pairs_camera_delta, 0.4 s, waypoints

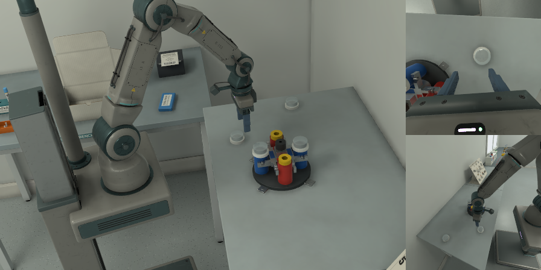R 137 -43 1774, 11 80 59, -22 -56 80, 66. Base. Camera 1976, -11 -80 -60

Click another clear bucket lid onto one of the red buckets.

position x=-24 y=+11 z=+39 rotation rx=+0.7 ry=+0.0 rz=-0.2 | base forward=+0 left=+0 turn_left=-0.1
